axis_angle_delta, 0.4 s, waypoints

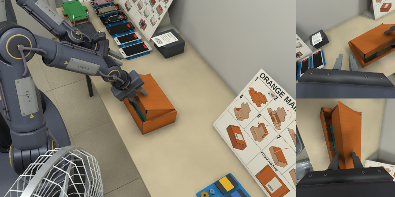R 473 -66 124, 51 0 -86, 86 0 51, 39. L 470 123 157, 76 -18 -62, -45 -84 -30, 20. Base. Camera 149 -734 977, 31 57 -76, 90 -44 3

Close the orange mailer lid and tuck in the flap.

right position: -0.5 -0.1 -1.5; rotation: 0.02 -1.00 0.01 5.5; gripper: 3.7
left position: 0.6 0.4 0.8; rotation: 0.56 0.46 -0.69 11.4; gripper: 1.0
base: 0.0 0.0 0.0
